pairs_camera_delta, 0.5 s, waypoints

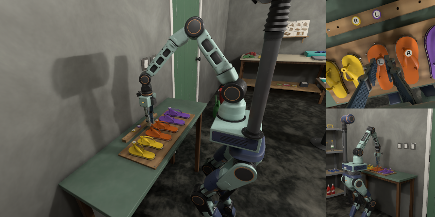R -80 83 1038, 7 90 44, 48 -41 78, 21. Base. Camera 612, -6 -90 -44

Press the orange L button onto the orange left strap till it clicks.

position x=+4 y=+18 z=+8 rotation rx=+0.0 ry=+0.0 rz=-0.1 grip=-21
